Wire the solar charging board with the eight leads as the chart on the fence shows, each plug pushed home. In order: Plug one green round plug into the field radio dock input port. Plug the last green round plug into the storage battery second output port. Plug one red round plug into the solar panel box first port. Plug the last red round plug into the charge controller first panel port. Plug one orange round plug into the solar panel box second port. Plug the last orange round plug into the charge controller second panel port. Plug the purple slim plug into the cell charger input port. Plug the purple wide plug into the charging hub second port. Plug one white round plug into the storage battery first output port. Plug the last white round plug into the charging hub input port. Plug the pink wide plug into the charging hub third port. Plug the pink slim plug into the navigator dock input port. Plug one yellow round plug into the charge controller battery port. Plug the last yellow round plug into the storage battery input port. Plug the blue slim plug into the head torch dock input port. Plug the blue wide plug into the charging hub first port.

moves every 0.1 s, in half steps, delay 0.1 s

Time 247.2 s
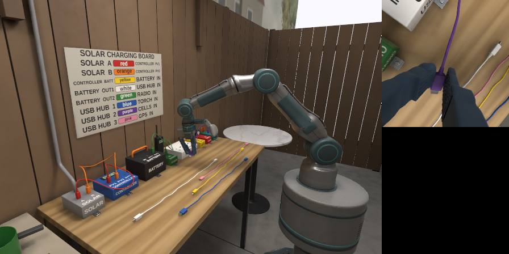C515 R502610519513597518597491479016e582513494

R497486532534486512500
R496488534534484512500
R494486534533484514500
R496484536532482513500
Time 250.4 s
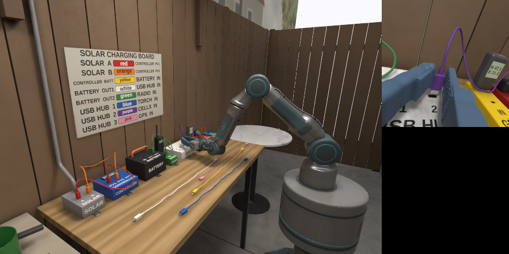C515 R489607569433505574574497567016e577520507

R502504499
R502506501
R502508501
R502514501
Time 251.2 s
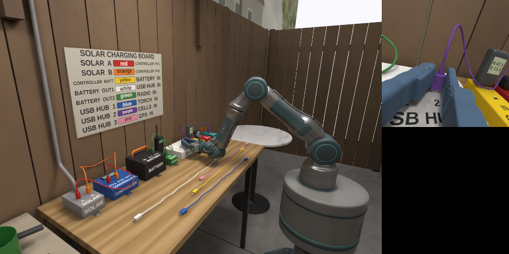C515 R489609568433503574574498567016e575523507

R501528502
hold
R502518501
R502508501
R502502501
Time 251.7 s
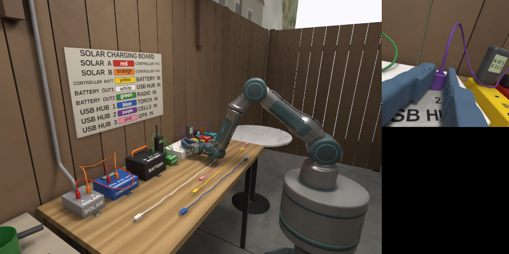C515 R489610568433503574574499567016e574524508

R502496501
hold
hold
R502494501501500498510
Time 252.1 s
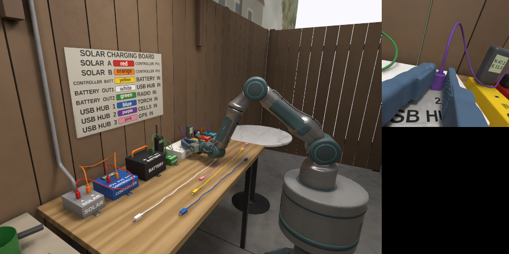C515 R489610568433505574574498567016e575522507

R502494501501500498505
hold
hold
R502496499
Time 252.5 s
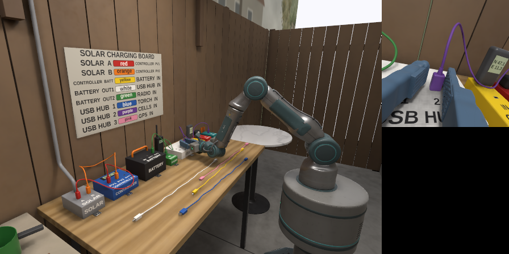C515 R489610569433506574574497567026e575522507

R510494493
R521490485
R531482474
R537470467499500502500
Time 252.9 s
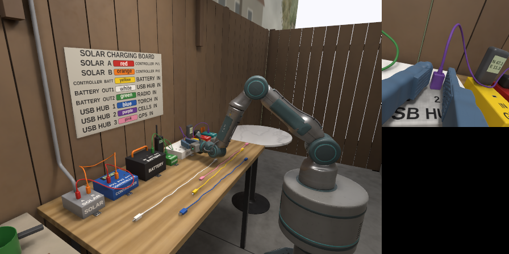C515 R491609567433506574574497567021e576521506

R538444461497504503500
R535424458490510505500
R520434445482518503500
R505464433475522501500
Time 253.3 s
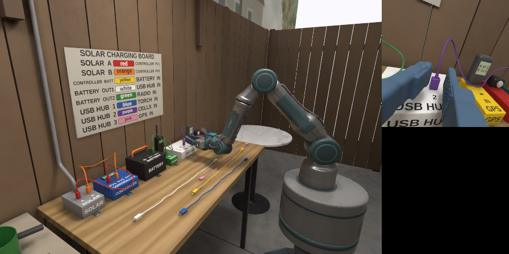C515 R498600559435506576576500565021e584512500

R493490423468522501500
R491500422466520503500
R489502424466518503500
R490502426465518504500
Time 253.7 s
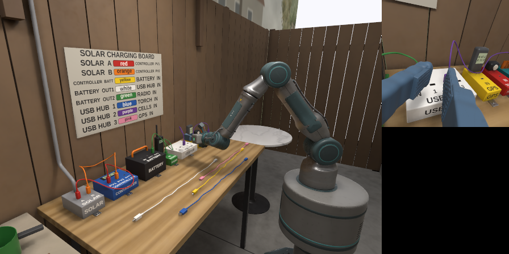C515 R497596544447522582585513551021e589506488

R490502428463518504500
R490504428463518504500
R490504428465518504500
R491504431465520504500
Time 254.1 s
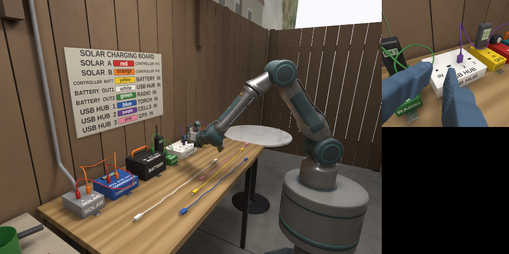C515 R494597529457540581590527535021e591505481

R492502433465520504500
R492502433465520504500
R492502433468520503500
R492502435466522501500
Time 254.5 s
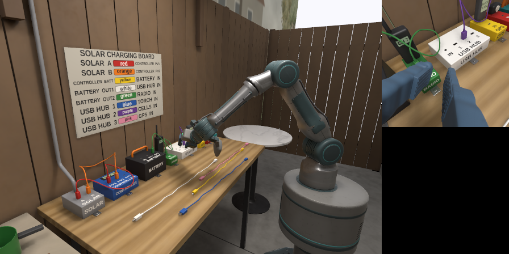C515 R491597515466557575592536514021e591505477

R493502438467522499500
R495502440467522499500
R496502443468522497500
R495500444468522495500
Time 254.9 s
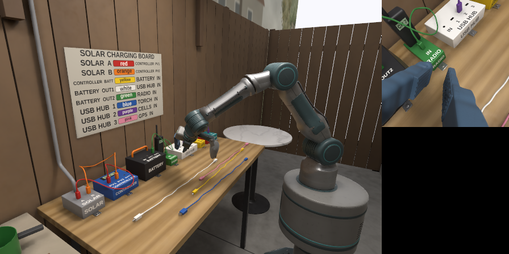C515 R489598502477573564592537491021e588508474

R495500444467520492500
R495502446467520492500
R496500451465518492500
R497502453465518490500
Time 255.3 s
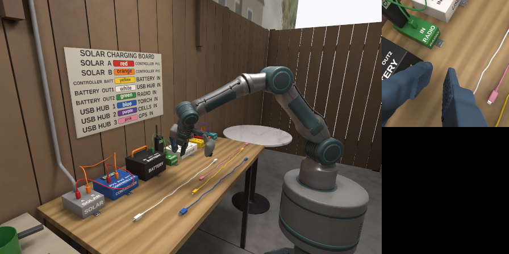C515 R487599490489587548591528469021e583511474

R498500456466516488500
R498500456467514486500
R498498458465512485500
R499498462465512485500
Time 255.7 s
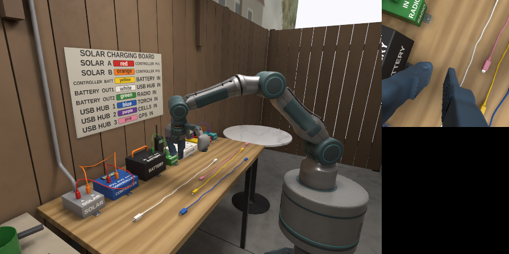C515 R486600482500596530588514455021e578516475

R499498466465510485500
R501498469465508485500
R503498476465508485500
R504498480465506485500
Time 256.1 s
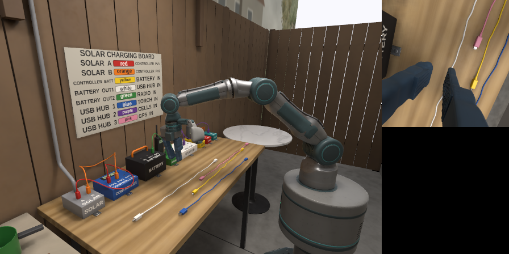C515 R485600474511599505585493447021e571523479

R503496488476504491500
hold
R504496499498500499500
hold
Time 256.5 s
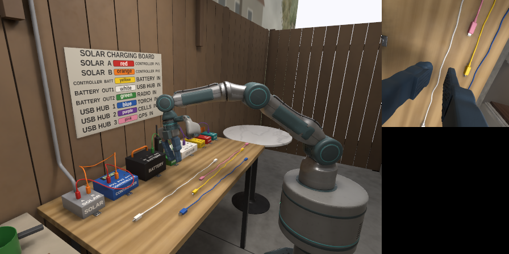C515 R485600471519597485582476447021e568527483

hold
hold
B499505500
B497516500
